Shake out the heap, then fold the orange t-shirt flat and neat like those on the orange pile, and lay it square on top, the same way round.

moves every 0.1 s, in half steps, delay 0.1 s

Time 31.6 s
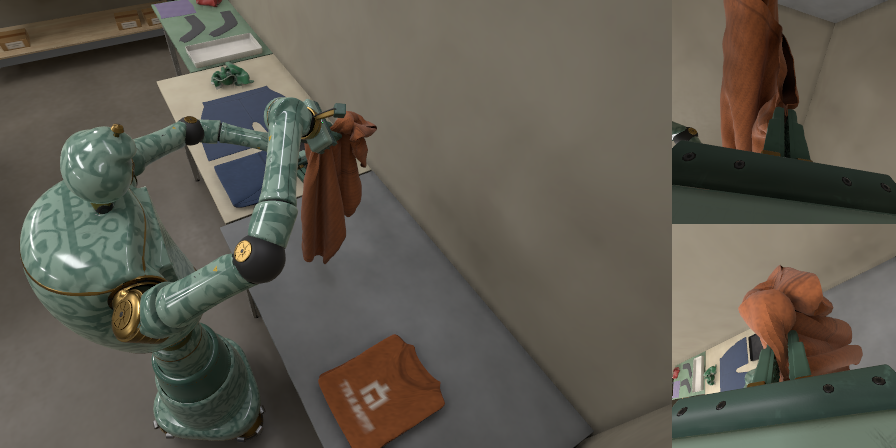C551 R507664455549564560542542420011e470655356 L489745490559513420580500560002e388720523

R511516470498500504500 L469448538531500518500
R508520472497498505500 L475446530532500517500
R507524474498496508500 L478446525533498515500
R508526475498496508500 L483446520534498513500
R508524475496496507500 L484444519532498512500
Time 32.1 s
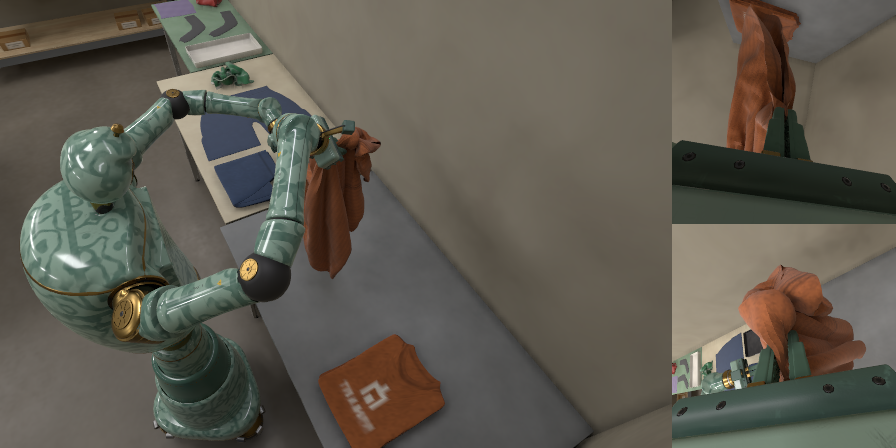C551 R510670448545567559542543420011e473659349 L481731499556544430580494560002e380699529

R506524476496496507500 L484442519531498514500
R506524476496498507500 L483444520533498515500
R508526477496496507500 L481444519534498513500
R508526475496496507500 L481442519532498512500
R508524475496496507500 L483442520532498512500
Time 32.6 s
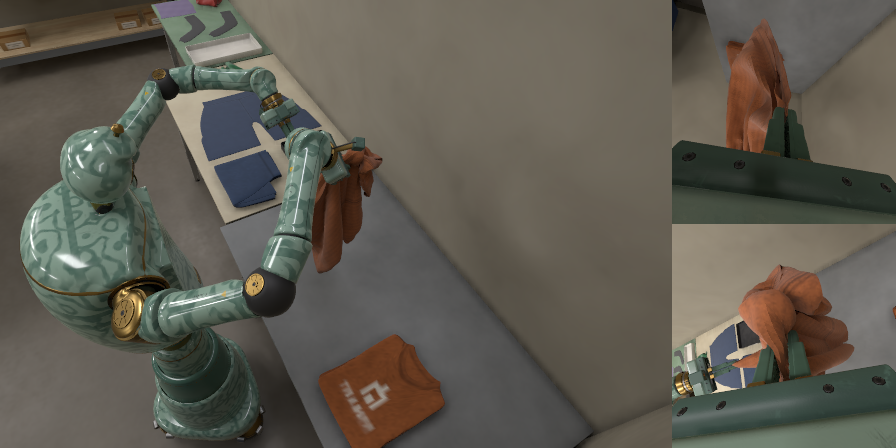C551 R512677441538572558543542420011e475663343 L477716505550569448580486558002e377680527

R506524476498498508500 L483442520534498513500
R506524476498498508500 L483442520533498515500
R508524475496496507500 L483440520533498515500
R508524477496496507500 L484440519532498512500
R508526477496496507500 L483438520532498512500
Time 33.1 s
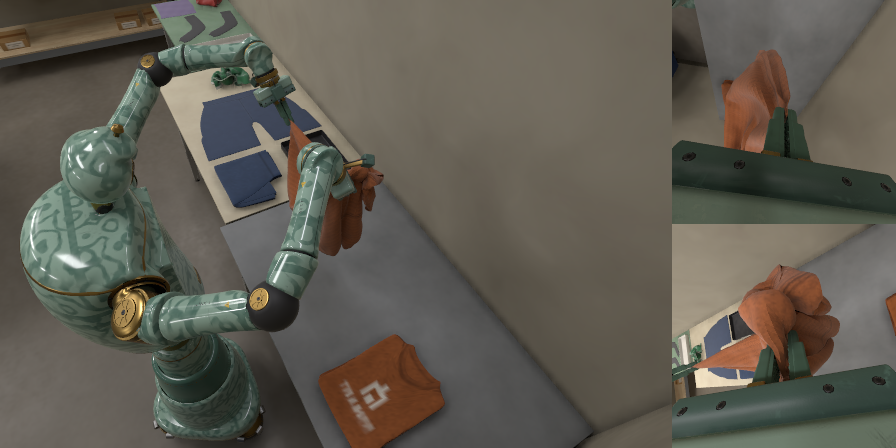C551 R515684435531576557542542420011e477667339 L472700511541587473581479554002e378664520

R506524476496496507500 L481442519531498514500
R504514484 L487462511520498508500
hold
L500498500
hold
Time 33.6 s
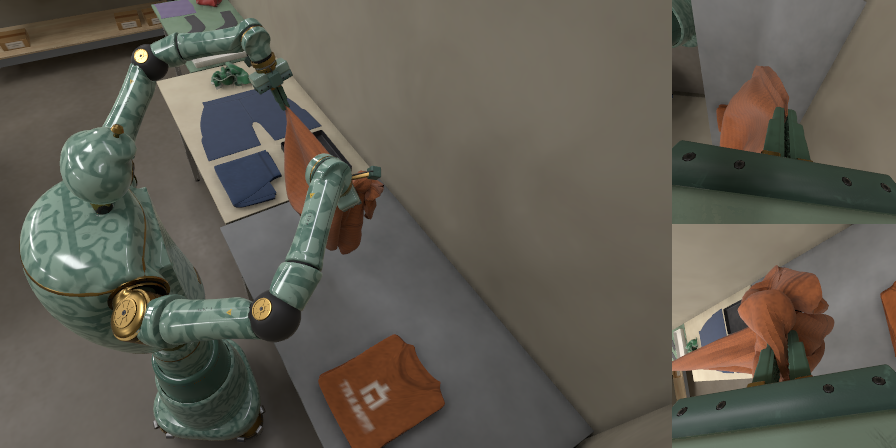C551 R516689431527578556542542420011e478670336 L470690514535593490582475552002e380654512

hold
hold
R500498496
R502498496 L500498496
hold
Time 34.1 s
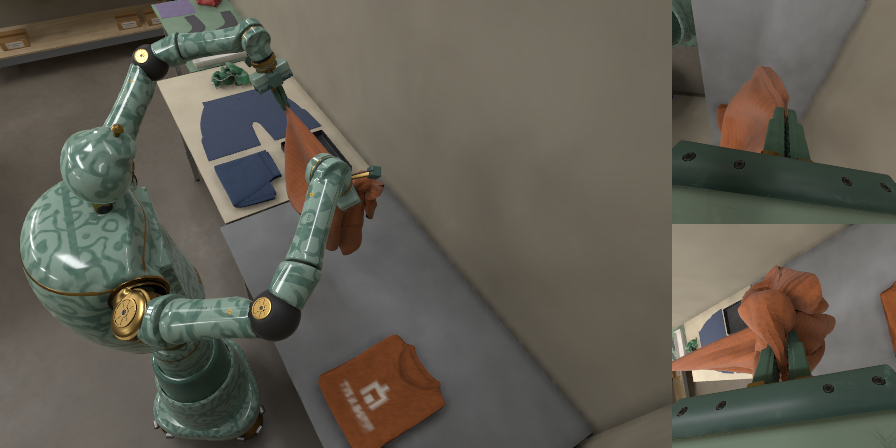C551 R516689431527578556542542420011e478670336 L470690514535593490582475552002e380654512

hold
hold
hold
hold
hold
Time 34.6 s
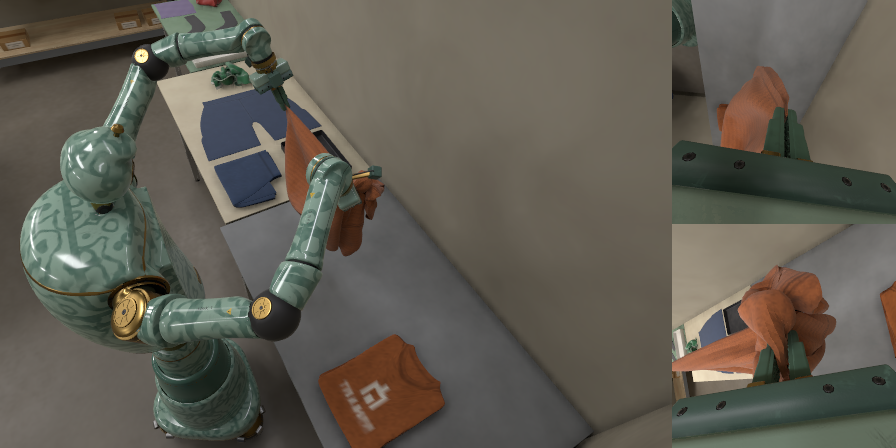C551 R516689431527578556542542420011e478670335 L470690514535593490582475551002e380654512

hold
hold
hold
hold
hold
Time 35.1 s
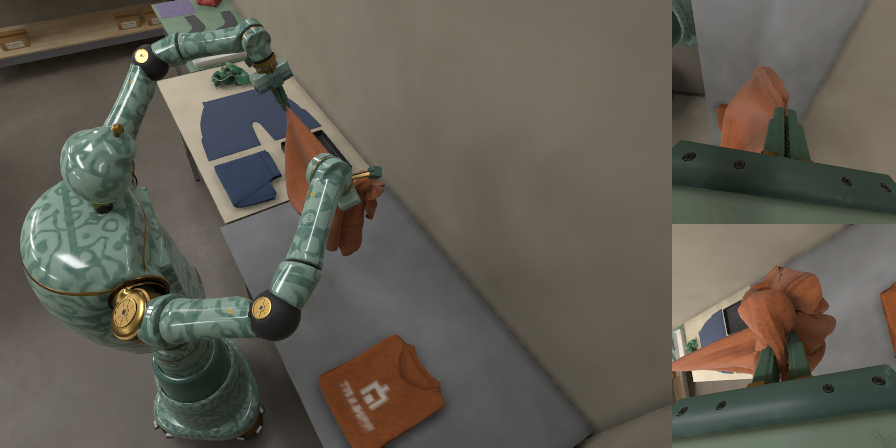C551 R516689431527578556542542420011e478670335 L470690514535593490582475551002e380654512

hold
R486528513505502503500 L513468475501498494500
R474558529510502503500 L528436451502496488500
R472570533512502502500 L533424441502496483500e510468463
R473568531514502503500 L533426441500496482500e510470463
R471568534514502503500 L532426442500494482500
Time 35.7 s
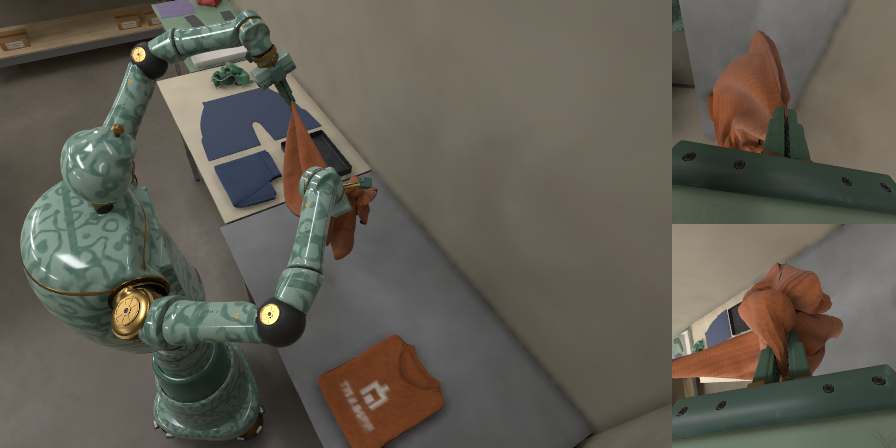C551 R512701437527575560540548422011e480675335 L476677504544590491578467553002e382649507

R470568536512502504500 L532424447500494482500
R470568536512500504500 L532426447499496484500
R471568534514500503500 L532426442500496482500
R472568533514502503500 L533424441500494482500
R472568533512502502500 L532424442500496482500
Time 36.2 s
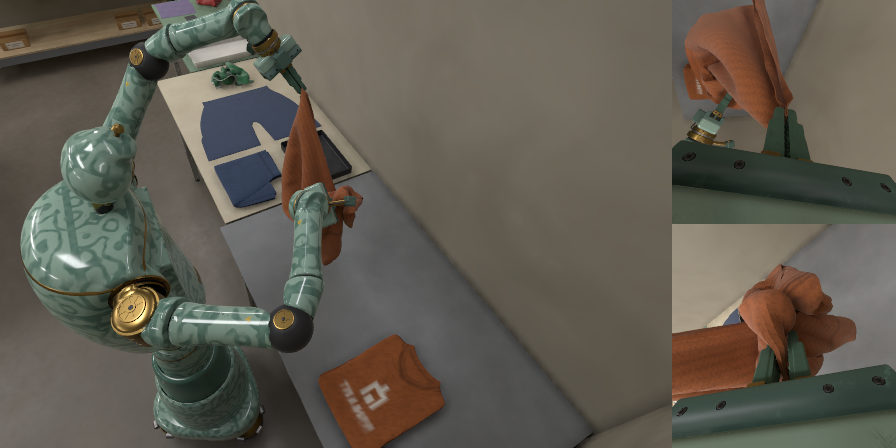C551 R504721447526568568538558428011e483687337 L485657489557582494569456557002e387643495

R471566534512502502500 L531424444500496482500
R472562533512502504500 L529430449501496485500
R482540518508502502500 L518456469501496489500
L506482489
R498504499
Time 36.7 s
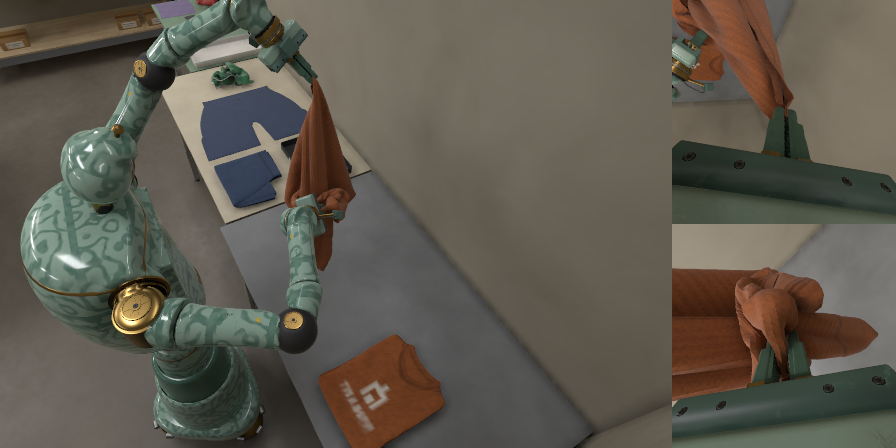C551 R498735454526562574535565433011e485698341 L492642477566575497562448559002e395641480

hold
L497494501499500497500
hold
R499498497500500500500
R498498499
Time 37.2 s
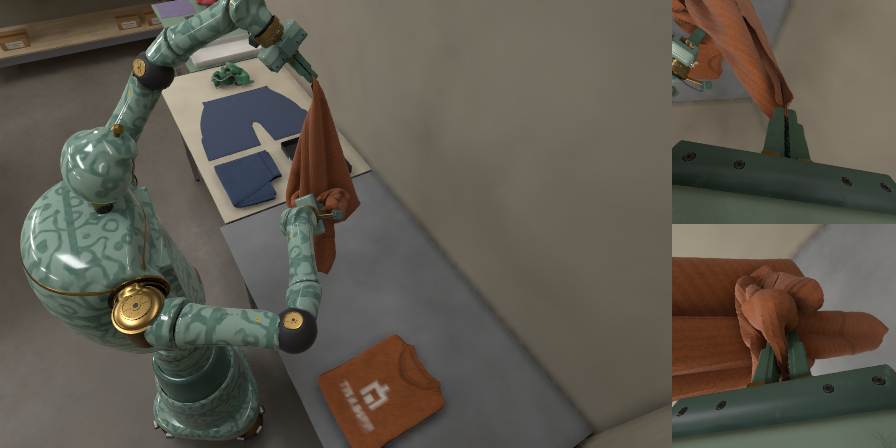C551 R498734454526561575535566434011e485699341 L492642477567575496562448559002e395640480

hold
hold
hold
hold
R502504496497500501540
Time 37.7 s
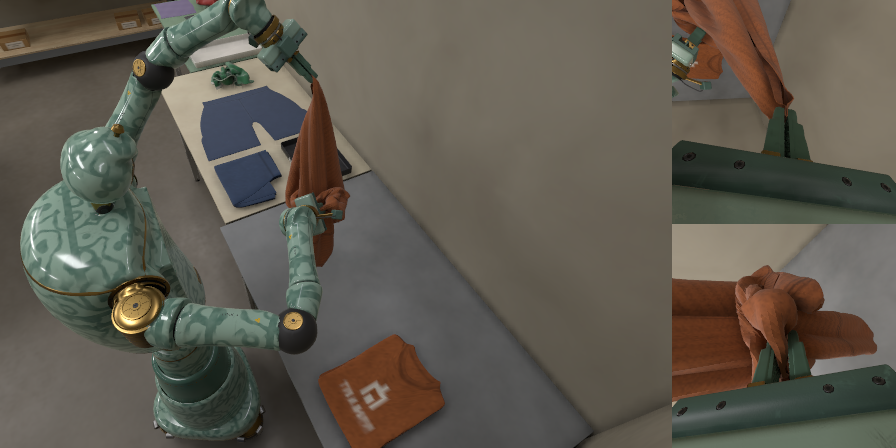C551 R498734455526561575536566434011e485699341 L492642477567574496561448559002e395640480

R501504498497500501540
R501500498498500499540
R498498499498500499537
hold
hold
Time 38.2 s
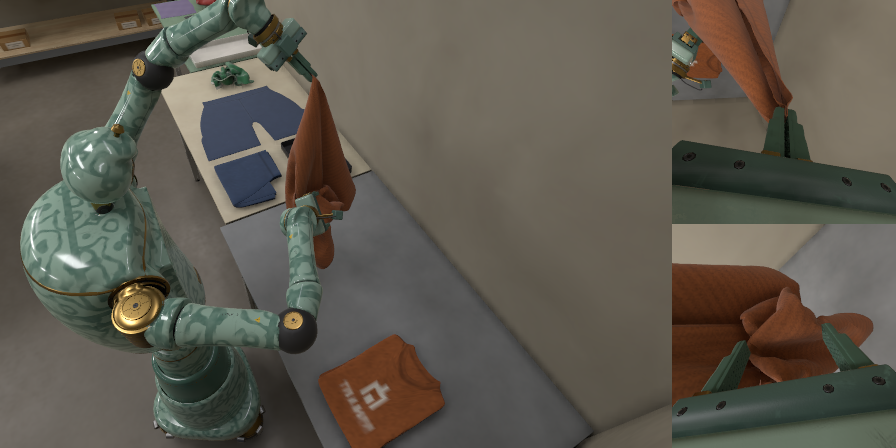C551 R498734455526562574535565433088e485699341 L492641477567574496561448559002e395640480

hold
hold
R500498487
R502492449498500499500
R500486417
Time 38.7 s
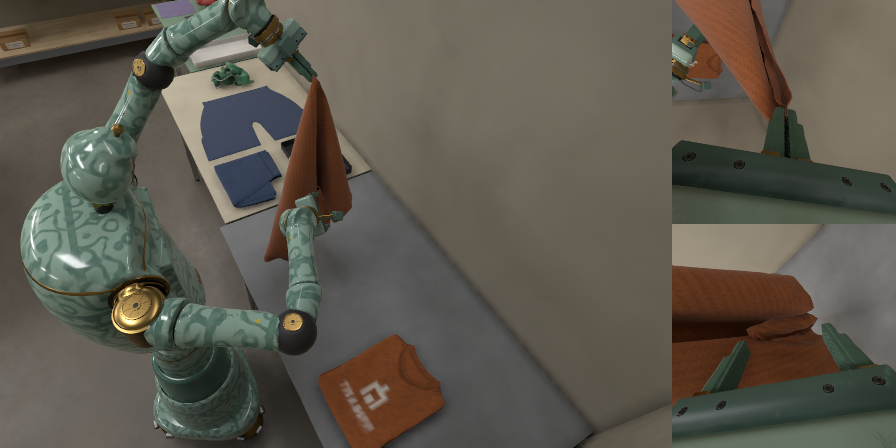C551 R498734452526562574536565433088e485698340 L492641477567574496561448559002e395640480

R498484413498498499500
R499488425498496495500
R500496444498488486500
R499504459499482477500
R501508467499480472500
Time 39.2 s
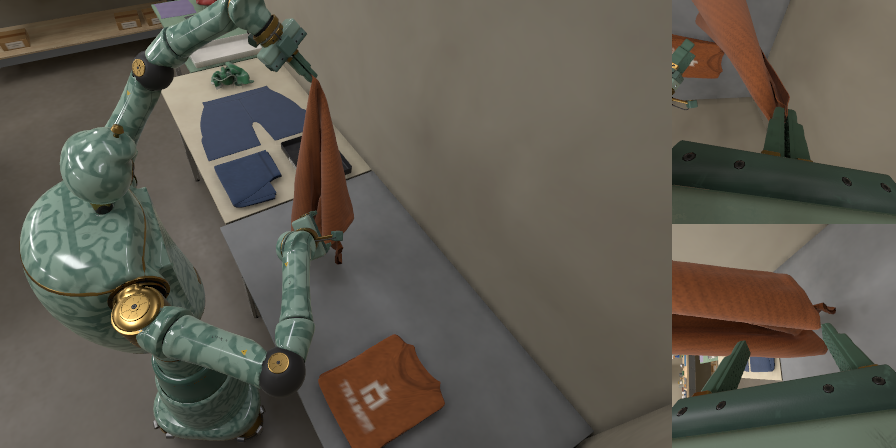C551 R498732432527560575545561435088e480697320 L492641477567574496561448559002e395640480

R501510471499478472500
R500510473500478475500
R500512473500480475500
R500512473499480472500
R500512475499480472500
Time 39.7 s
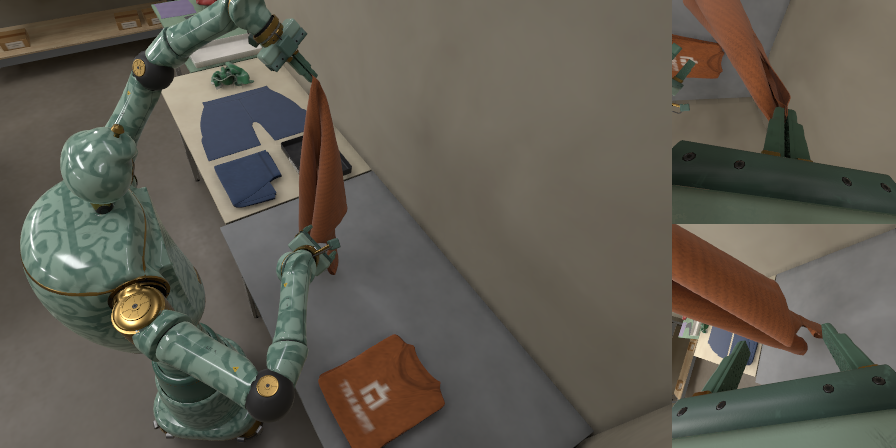C551 R499735424527554580571545446088e475699310 L492641477567574496561448559002e395640480

R500512475500480473500
R500510473500480473500
R500510473500480475500
R500510475498478474500
R500510475499478472500
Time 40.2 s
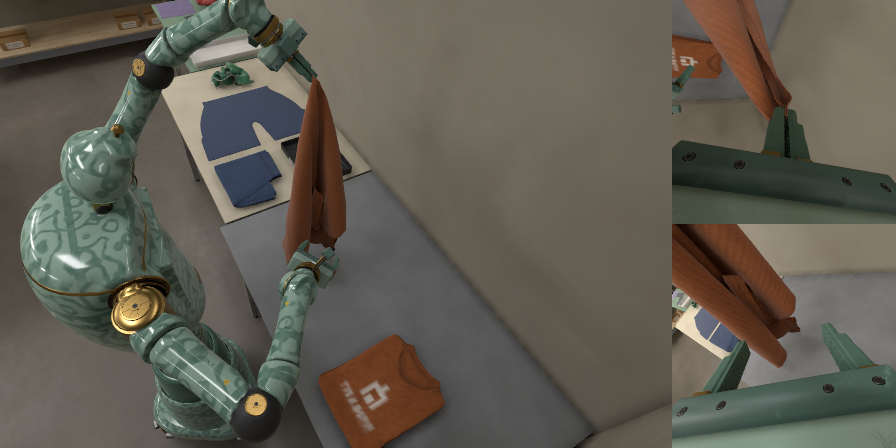C551 R499738417524548584589523462088e470701302 L492641477567574496561448559002e395640480

R497512476500480475500e487488482
R497510480499482479500e491464491 Le499500502
R495508488501486485500e498440508
R498506487502490488500e502422517 Le499502502
R502504488499496493500e497440514
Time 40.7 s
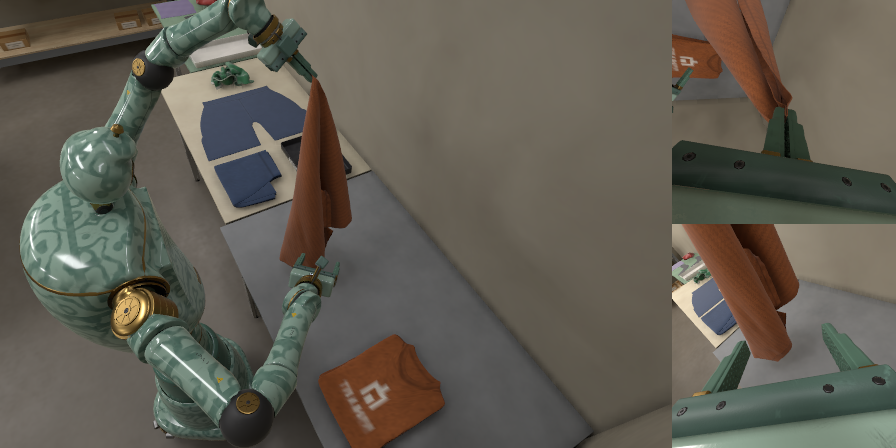C551 R499741412519543588597504477088e467693299 L492641477567574496561448559002e395640481

Re499476506
R499502497
R499502497
hold
hold
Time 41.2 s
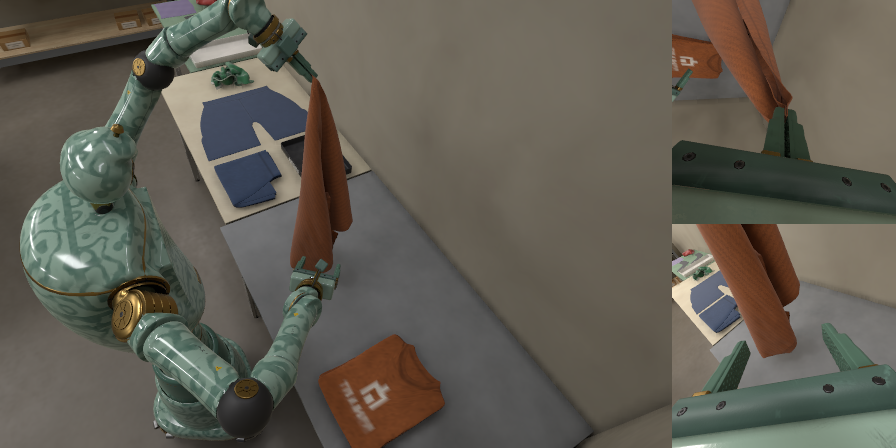C551 R499741411519544588597502478088e467685301 L492641477567574496561448559002e395640481

hold
hold
hold
hold
hold
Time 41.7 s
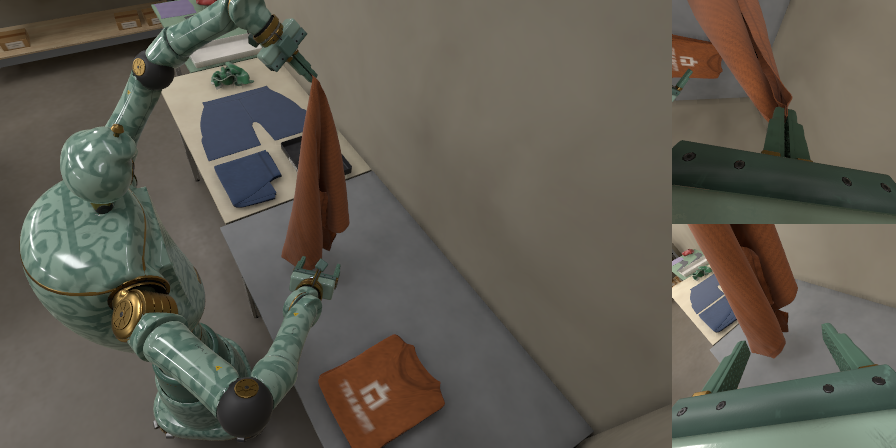C551 R499741411519544588597502478088e467685301 L492641477567574496561448559002e395640481

hold
hold
hold
hold
hold
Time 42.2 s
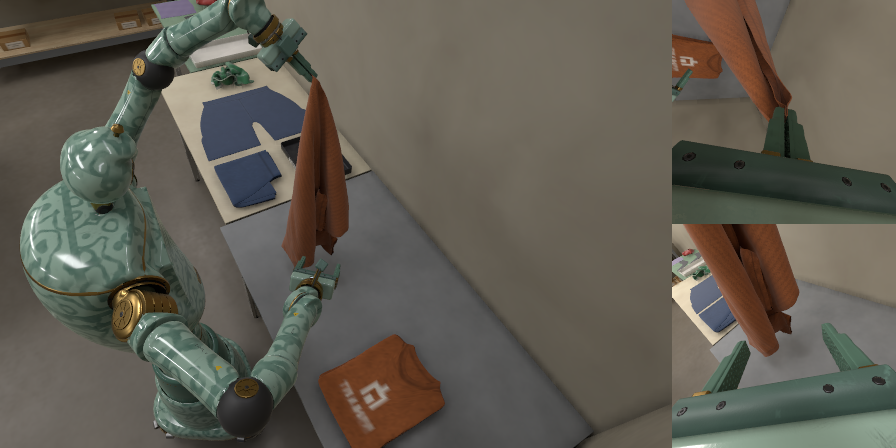C551 R499741411519544588597502478088e467685301 L492641477567574496561448559002e395640481

hold
hold
hold
hold
hold
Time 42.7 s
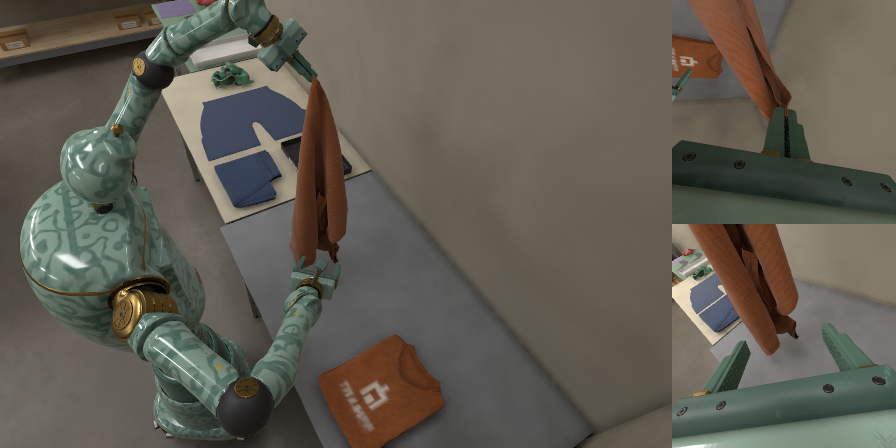C551 R499741411519544588597502478088e467685301 L492641477567574496561448559002e395640481

hold
hold
hold
hold
hold
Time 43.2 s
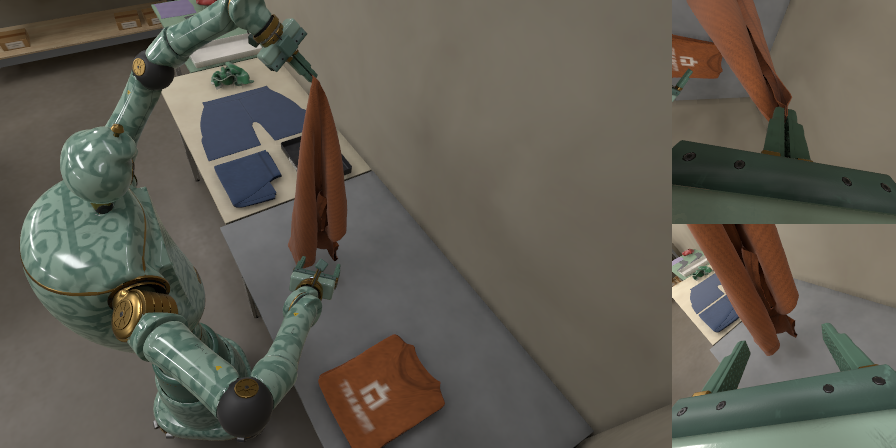C551 R499741411519544588597502478088e467685301 L492641477567574496561448559002e395640481

hold
hold
hold
hold
hold
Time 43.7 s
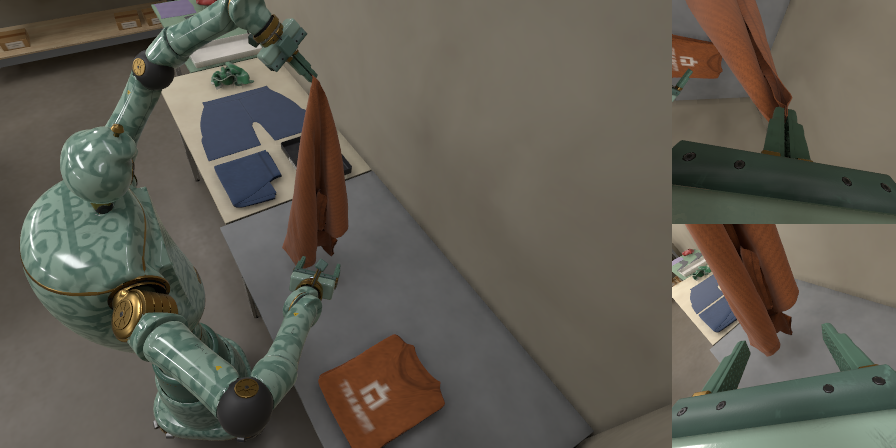C551 R499741411519544588597502478088e467685301 L492641477567574496561448559002e395640481

hold
hold
hold
hold
hold
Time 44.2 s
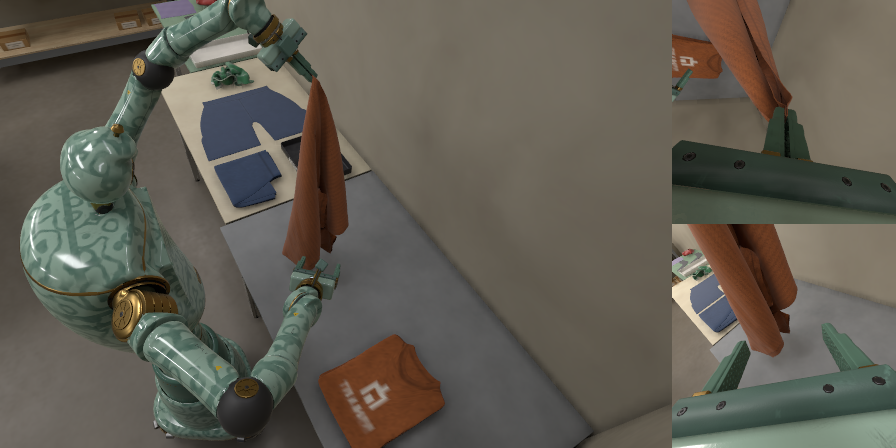C551 R499741411519544588597502478088e467685301 L492641477567574496561448559002e395640481

hold
hold
hold
hold
hold
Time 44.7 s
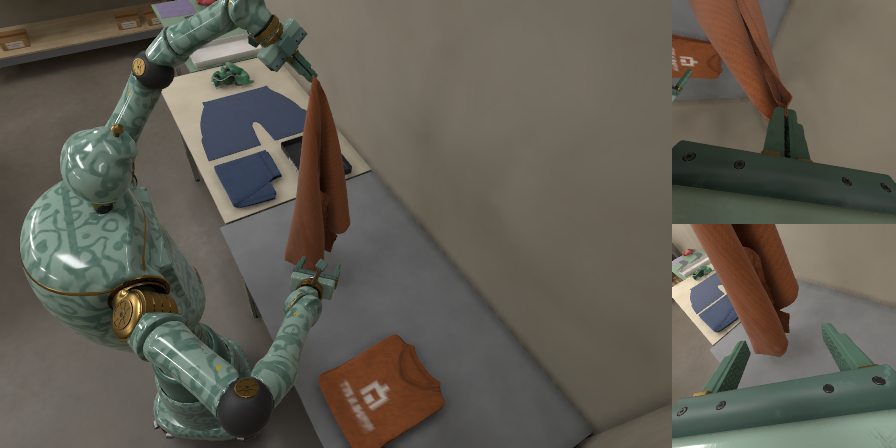C551 R499741411519544588597502478088e467685301 L492641477567574496561448559002e395640481

hold
hold
hold
hold
hold
